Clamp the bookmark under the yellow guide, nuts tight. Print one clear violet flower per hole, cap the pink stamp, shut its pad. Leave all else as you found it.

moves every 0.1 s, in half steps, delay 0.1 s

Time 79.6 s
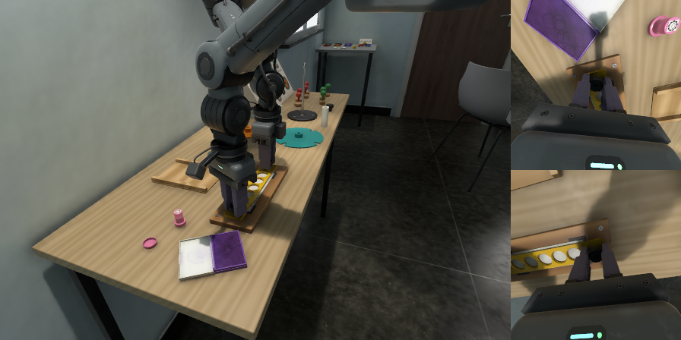C531 R505597421499600500548500588024e478501483 L486597373501600500441500581024e537480347

R502502499498604499500e500500500 L497502497499604502500e500500500
R501502498498604499500e501506502 L496502499499604502500e501500502
R501502498498606499500e500502500 L496502499502604501500e501502502
R501502498498606499500 L496502499502604501500e500502500
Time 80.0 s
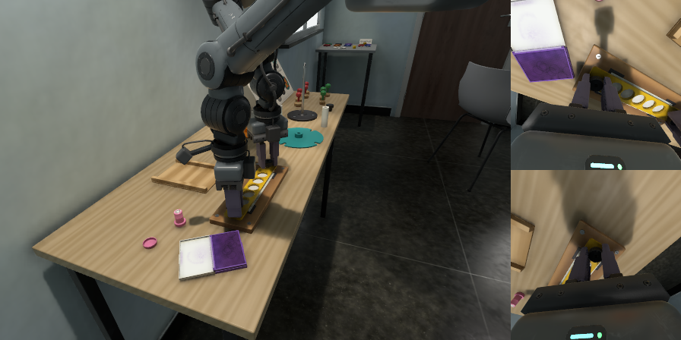C531 R505597421500600500599500516024e477500482 L486597372501600500527500596024e537480347

R501502498498604499500e500502500 L498502499501606502500e500500500
R501502498500604500500e500500500 L498502499501606502500e500500500
R499502498500604500500 L498502499500604500500e502506499
R499502498500600500500 L498502501500600500500e502504501
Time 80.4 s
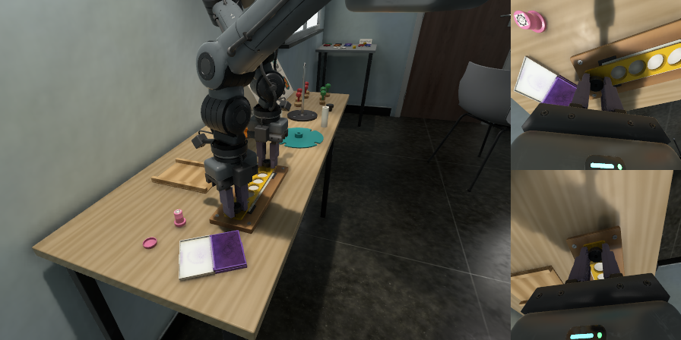C531 R506597421500600500580500440024e478502483 L486597372500600500588500547024e537480347

R499502498500594500510e512534514 L498502501500592500510e499500502
R498502499500562500500e514534515 L498502501500562500500
R498502499500524500500 L499502502500524500500
hold
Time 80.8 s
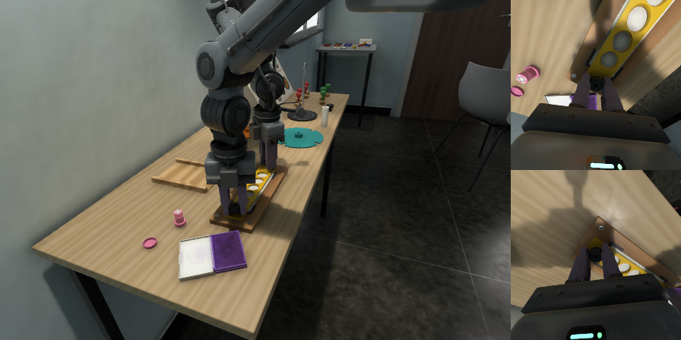C531 R506597421500600500537500407031e480508485 L486597372500600500600500493024e537480347

hold
hold
R500500500500496500500 L501500498500496500500
R500500500500464500500e488474490 L501500498500464500500
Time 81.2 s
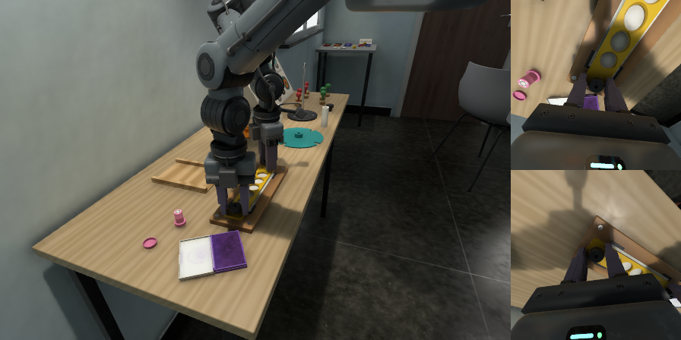C531 R506598421500600500536500407034e480508486 L486598373500600500600500493034e537480347

R500500500500424500500 L500500500500424500500
R498498499500402500500e488466486 L498500499500402500500
R502500501500396500500 L500500500500396500500
R500500500500394500500 L500500500500396500500
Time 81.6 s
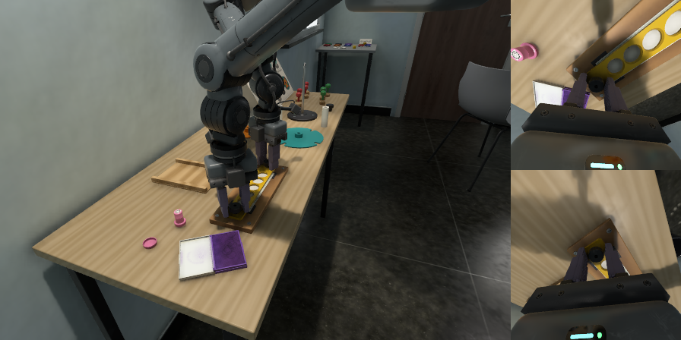C531 R505598421500600500575500434034e478502483 L486598372500600500591500541034e539484345

R500500500500396500500e491472487 L500500500500396500500
R498500499500396500500 L500500500500394500500
R500500500500396500500 L500500500500396500500
R502500501500396500500 L500500500500396500500
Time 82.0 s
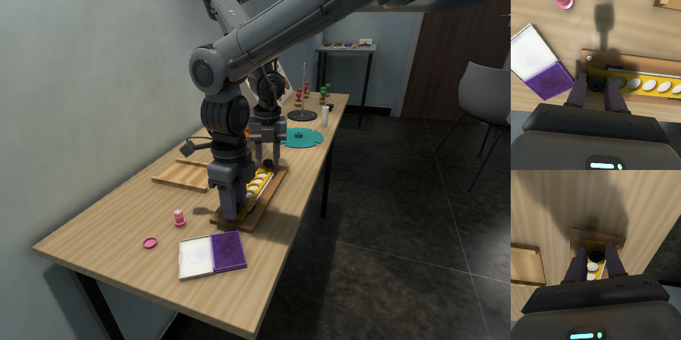C531 R505598421500600500598500518034e476495479 L486597372500600500524499597034e543492342

R502498501501396498500 L500500500500396500500
R500498500500394500500 L500500500498396499500
R498500499500394500500 L500500500498396499500
R500500500500396500500 L499502502500396500500
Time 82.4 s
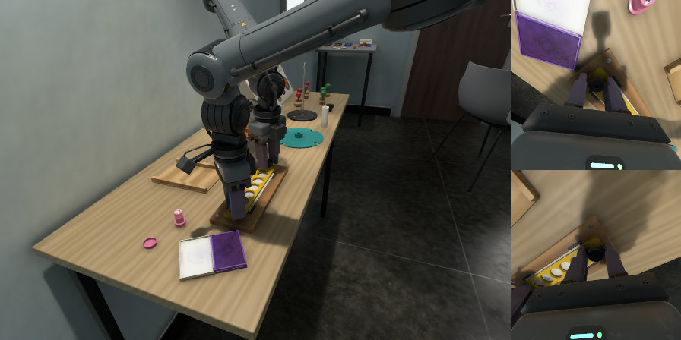C531 R506597421500600500555500584034e475490476 L486597372500600500447500585034e545498342

R500500500500396500500e501470477 L500500500500396500500
R500500500500396500500 L501500498500396500500
R498500499500396500500 L500500500500396500500
R500500500500396500500e503466476 L500500500500396500500e504514501
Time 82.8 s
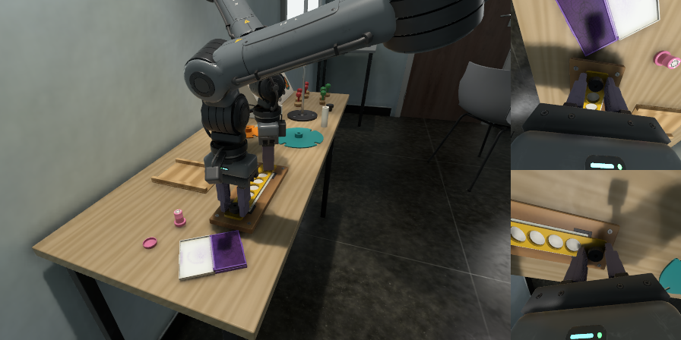C531 R505597421500600500478500598034e475483472 L486597372500600500402500521034e548504343

R500500500500396500500e502472480 L500500500500396500500e500502500
R500498500500396500500e501494496 L501500498500396500500e496498501
R500498500500396500500e500498500 L500500500500394500500
R500500500500396500500e499502502 L499500502500396500500e499502502
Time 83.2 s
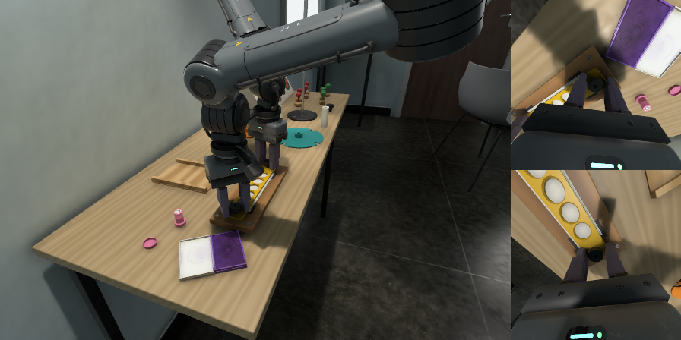C531 R505597421500600500415500552034e476480469 L486597372500600500417500445034e548505343

R500500500500394500500e499502502 L500502500500396500500e498498501
R500500500500396500500e500502500 L498498499500396500500e496496501
R500500500500396500500e499504502 L502500501501396498500e498498501
R500500500500396500500e500500500 L500500500500396500500e500500500
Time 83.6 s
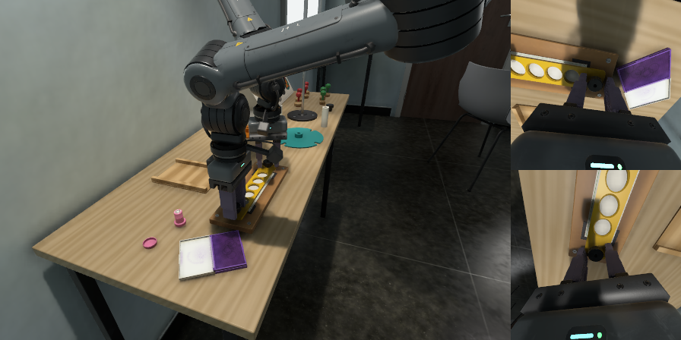C531 R505597421500600500403500475034e476480469 L486597372500600500481500402034e548504343

R500500500500400500485e499502502 L500500500500398500485
R501500498500432500500 L500500500500432500500
R500500500501474498500 L500500500500474500500
hold
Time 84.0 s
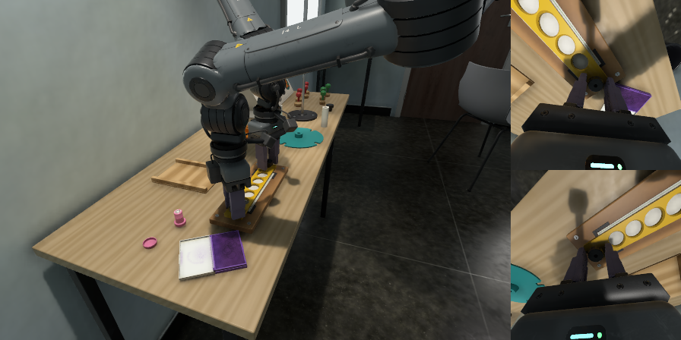C531 R506597421500600500434500425026e476480469 L486597372500600500540500409034e548506343

R499500502500500500500 L500500500
hold
R499500502500500500494
L500500500500500500494
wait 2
R500500500500544500500 L500500500500544500500e489472495
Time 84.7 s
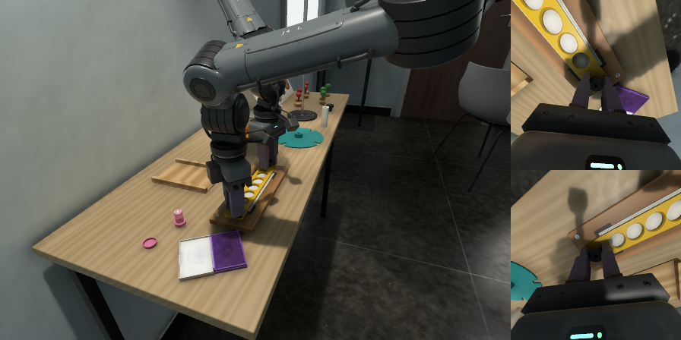C531 R506597421500600500434500424024e476480469 L486597372500600500541500409024e548506343

R500500500500588500500 L500500500500588500500
R499500502500604500500 L501500498500604500500
R499500502500604500500 L501500498500604500500
R499500502500604500500 L501500498500604500500e488470498
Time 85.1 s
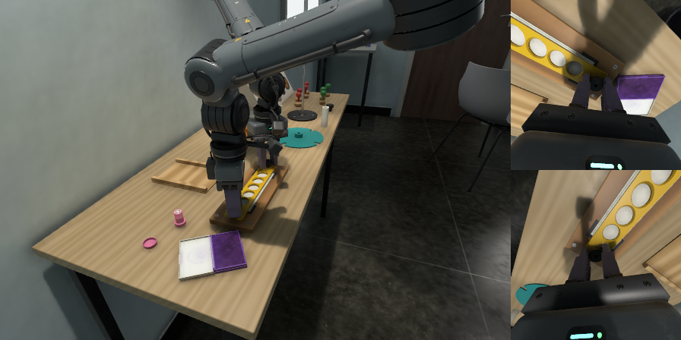C531 R506597421500600500403500478024e475487474 L486597373500600500479500402024e546499342

R499500502500604500500 L501500498500606500500
R499500502500604500500 L501500498500606500500
R499500502500604500500 L501500498500604500500
R499500502500606500500 L501500498499604502500
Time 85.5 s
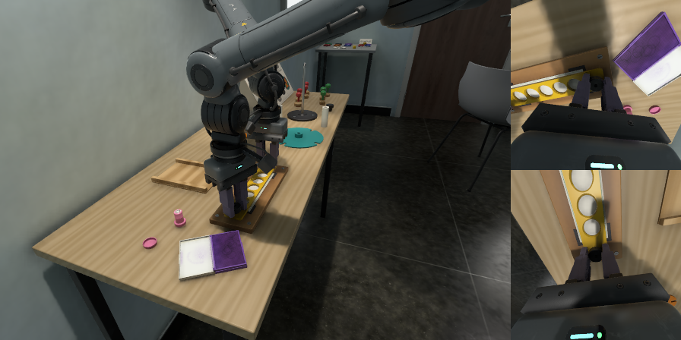C531 R505597421500600500411500545024e476492478 L486597373500600501421501439024e544495342

R502500501500606500500 L499500498499606502500
R502500501500604500500 L499500498498606501500
R502500501500604500500 L499500498499604502500
R502500501500604500500e504514507 L499500498499604502500
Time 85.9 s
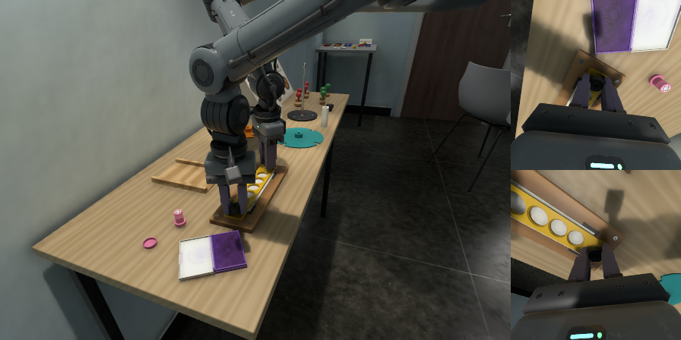C531 R505597421500600500481500598024e477500482 L486597373500600501403500524024e541488343

R502500501500604500500e500498500 L499500498499606502500
R502500501500604500500 L499500498499606502500
R500500500500604500500e498496499 L499500498499606502500
R500500500500604500500 L499500498499604502500
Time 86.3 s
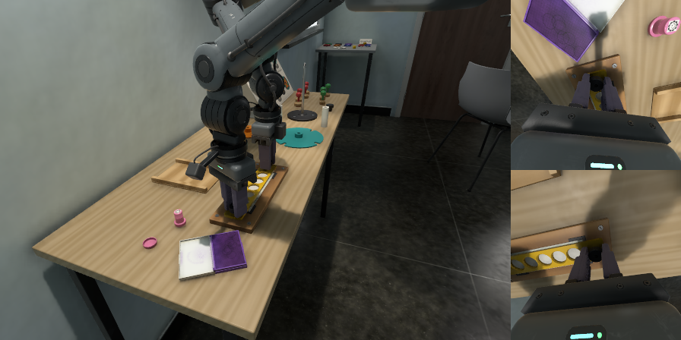C531 R505597421500600500557500582024e478501482 L486597373501600500450500586024e538482346

R500500500500606500500e499496498 L499500498499604502500e494490505
R500500500500606500500e498498499 L498500499499606502500e502502501
R500500500500604500500e500498500 L498500499500606500500e501504498
R500500500500604500500e500500500 L498500499500604500500e499498502
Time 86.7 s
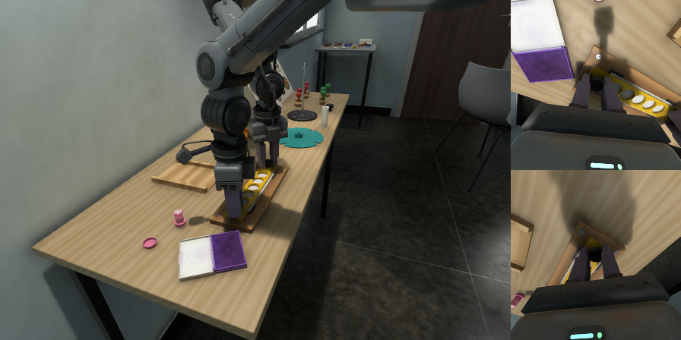C531 R505597421500600500597500526024e478501482 L486597373500600500517500598024e537480347

R500500500500604500500e501504502 L498500499500604500500e500500500
R500500500500604500500e500500500 L498500499500604500500e501502498
R500500500500606500500 L498500499500606500500e502502499
R500500500500604500500 L498500499500604500500e500502500
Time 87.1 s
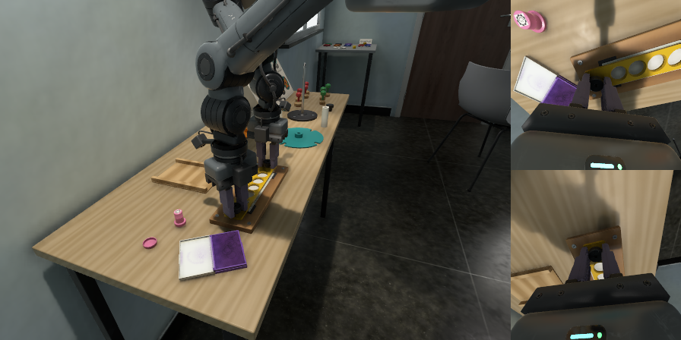C531 R506597421500600500580500440024e478502483 L486597372500600500588500548024e537481347

R500500500500596500510e516540517 L498500499500596500510
R500500500500558500500 L498500499502560501500
R500500500500520500500e506516506 Le501500498
L500500500500502500500
